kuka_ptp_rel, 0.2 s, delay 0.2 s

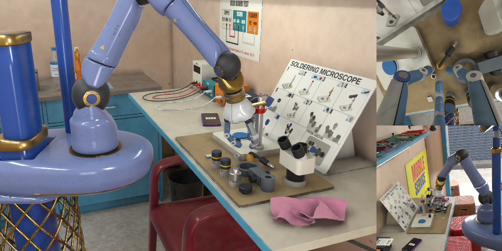R joints -17 23 -31 116 45 40 76, 521 -12 81, 26 21 -94, -47 -82 -32, 32, tips 0 -24 147, 21 12 147, -20 12 147. Torso joints 541. Base. Camera 397 -1118 507, -4 95 -32, 100 4 -1

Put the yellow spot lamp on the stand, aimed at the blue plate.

GRIP(31.7)
